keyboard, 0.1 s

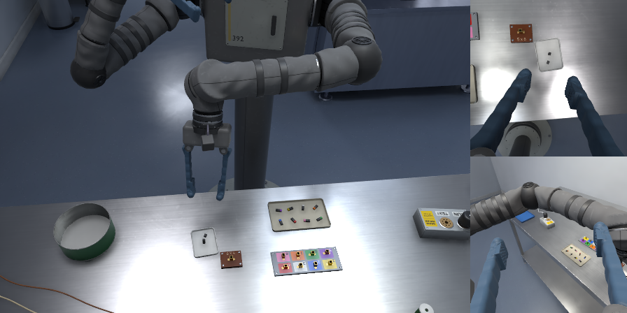R -49 372 836, 83 25 -51, -50 -8 -86, 124. L -62 674 535, -5 92 -39, -99 0 11, 50. Camera 1705, 1 72 69, 100 -1 0

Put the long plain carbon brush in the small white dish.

esc
